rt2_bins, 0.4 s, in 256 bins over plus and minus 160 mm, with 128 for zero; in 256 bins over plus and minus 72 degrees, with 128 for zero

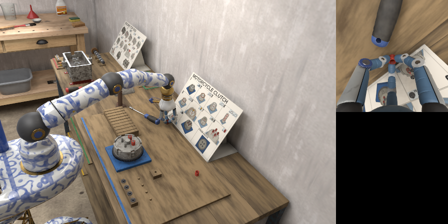R 722 55 37, 9 0 -100, 99 14 9, 11, tips 0 -13 146, 13 7 146, -11 6 146. Base. Camera -36 -923 919, 51 66 -56, 82 -57 7

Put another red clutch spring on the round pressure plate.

0 128 128 158 128 128 128 255 128 128 128 128 128 128 128 128 128 128 128 128
